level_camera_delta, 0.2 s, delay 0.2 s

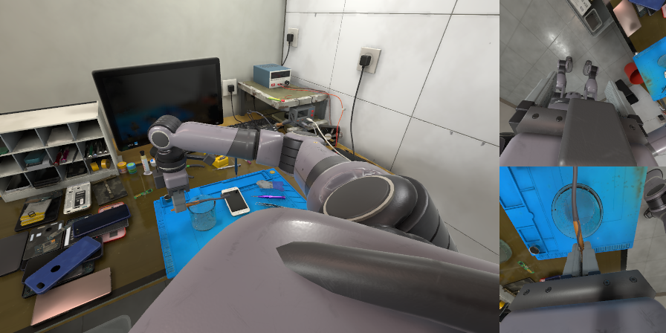R -184 428 467, -3 100 0, 44 1 -90, 8. L -312 160 57, 0 100 0, 42 0 91, 94. Camera 1279, 0 55 84, 100 0 0

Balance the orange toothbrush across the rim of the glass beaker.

R500500500500500500522 L500500500
